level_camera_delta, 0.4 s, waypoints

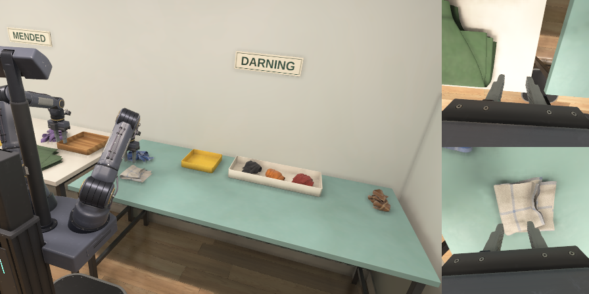R -479 761 1477, 0 100 0, 96 0 -28, 44. L -883 679 1510, 0 100 0, 96 0 -27, 40. Base. Camera 861, 3 40 92, 100 -8 0

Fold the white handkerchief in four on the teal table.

R517575495500499501463 L500500500
